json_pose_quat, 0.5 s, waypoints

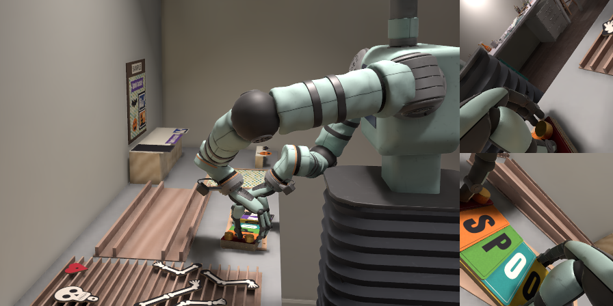R 358 -22 9, 3 0 -100, 99 -16 3, 81, tips 13 -8 104, 17 85 105, 3 85 105. L 358 116 31, 1 -1 -100, 98 -19 1, 31, tips 13 -17 105, 20 -62 106, 5 -60 106. Base. Camera 317 1202 505, 8 -97 -25, -100 -9 2
{"right": {"position": [0.358, -0.022, 0.009], "rotation": [0.008, 0.760, 0.649, 0.011], "gripper": 0.081, "thumb": [0.013, -0.008, 0.104], "index": [0.017, 0.085, 0.105], "middle": [0.003, 0.085, 0.105]}, "left": {"position": [0.358, 0.116, 0.031], "rotation": [0.006, 0.773, 0.634, 0.000], "gripper": 0.031, "thumb": [0.013, -0.017, 0.105], "index": [0.020, -0.062, 0.106], "middle": [0.005, -0.060, 0.106]}, "base": [0.000, 0.000, 0.000]}

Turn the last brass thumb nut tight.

{"right": {"position": [0.357, -0.021, 0.006], "rotation": [0.007, 0.760, 0.650, 0.008], "gripper": 0.066, "thumb": [0.014, 0.010, 0.107], "index": [0.017, 0.073, 0.107], "middle": [0.003, 0.082, 0.106]}, "left": {"position": [0.358, 0.117, 0.032], "rotation": [0.007, 0.344, 0.939, -0.003], "gripper": 0.032, "thumb": [0.012, -0.017, 0.105], "index": [0.020, -0.061, 0.106]}}
